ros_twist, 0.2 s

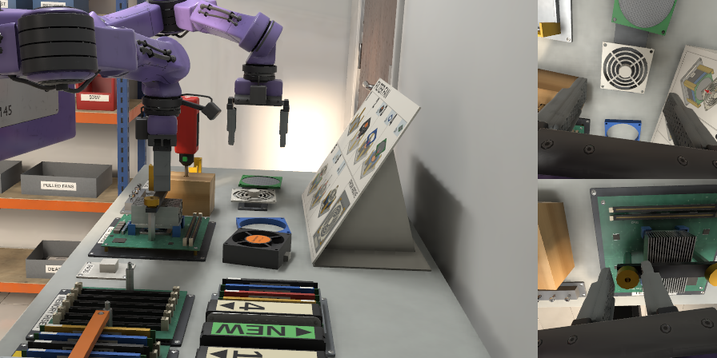R 352 72 91, 0 0 -100, 41 -91 0, 35. L 454 315 135, 0 -1 -100, 97 25 0, 94. Base. Camera 869 -1080 415, -26 94 -24, 96 28 4

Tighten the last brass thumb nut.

right_twist: {linear: {x: -0.001, y: -0.002, z: -0.001}, angular: {x: 0.01, y: 0.02, z: 0.61}}
right_gripper: {position: 0.035}
left_twist: {linear: {x: 0.000, y: 0.000, z: 0.000}, angular: {x: 0.00, y: 0.00, z: 0.00}}
left_gripper: {position: 0.094}
cmd_vel: {linear: {x: 0.000, y: 0.000}, angular: {z: 0.00}}
